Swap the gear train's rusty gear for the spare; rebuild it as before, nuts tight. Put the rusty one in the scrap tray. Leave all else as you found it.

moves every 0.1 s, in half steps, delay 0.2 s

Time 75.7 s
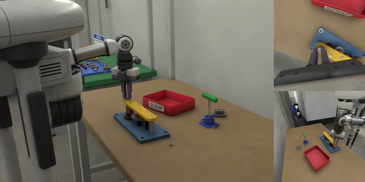C518 R485613569499600499595500468012e401568541

R500496500500388500500
R499496502500388500500
R499496502500388500500
R499496502500390500500
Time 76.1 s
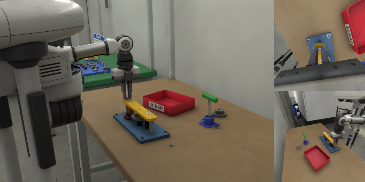C518 R485613569499600499593501538012e401564540

R500496500500390500500
R500498500502392501500
R500500500502424501500
R500500500500468500500
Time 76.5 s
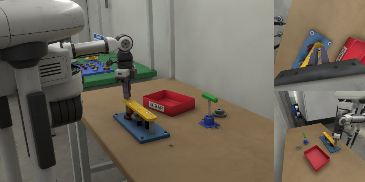C518 R485612570499600499526501596012e401559539

hold
hold
R500492500
R500482500500502500500
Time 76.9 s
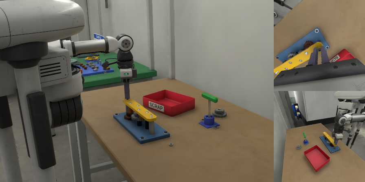C518 R485612570499600500493500600012e401556538

R503474512500512500500
R506472525500524500500
R509482534500532500500
R511494539500536500500
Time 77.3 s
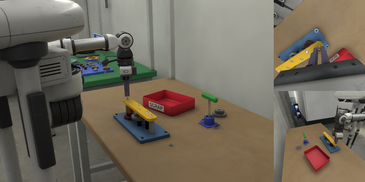C518 R485609571499600499496501600012e402555538

R511504541500538500500
R511506541501538498500
R510506540501538498500
R511506539502538501500
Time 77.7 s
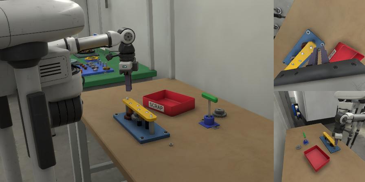C518 R487607579499600499522501598012e406557541

R510510536502538501500
R510516533500538500500
R507522528500536500500
R505530519500536500500
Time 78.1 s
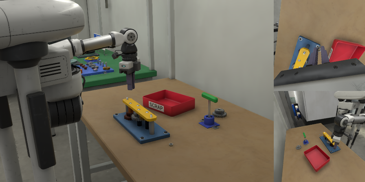C518 R489609587499600499548501588012e411560544

R505540514501538498500
R503550512501536498500
R501566508500528500500
R501578506500518500500
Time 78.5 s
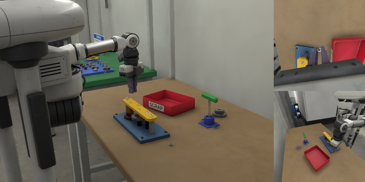C518 R491615591499600499570501571012e414564546

R500570503
R502550501
R500532500
R500520500500500500515
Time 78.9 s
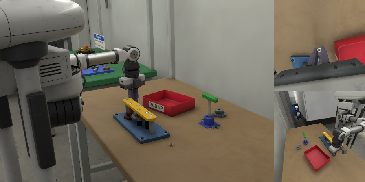C518 R491630593500600499580501560012e414572547

R500510500
R500504500
hold
hold
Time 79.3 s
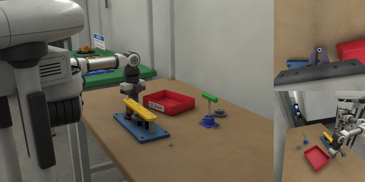C518 R491635593500600499580501560012e414574547

hold
hold
hold
R500490500
R500476500
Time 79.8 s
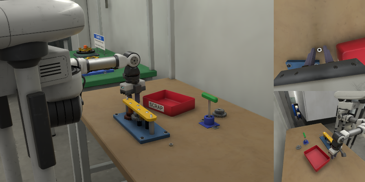C518 R491635593500600499580501560027e414574547

R498452499
R500430497500502500504
R500412493500504500500
R503408487500506500509
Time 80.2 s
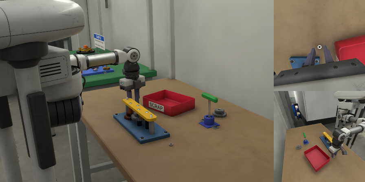C518 R491628592500600499580501560027e414572547

R503426472500508500500
R504450452500508500506
R506474426499510502500
R510488405499512502507
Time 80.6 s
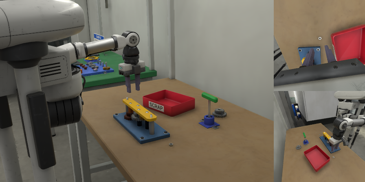C518 R491611588500600500583500556042e413563545

R513496394500512500500
R512498393500512500506
R512498393500512500500
R512500396499512502505
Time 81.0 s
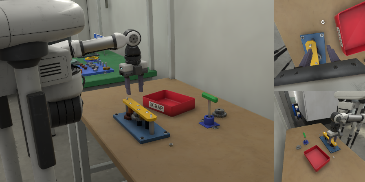C518 R494608568499600500587500549055e409560543

R512506406497510500500
R510516422497508500500
R505528451498506499500
R503536480
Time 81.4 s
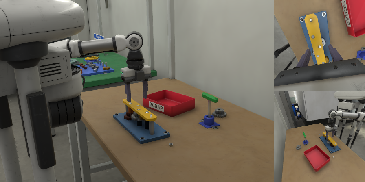C518 R496608550499600500590501543060e407558542

R501534496
R500526500
R500514500
hold
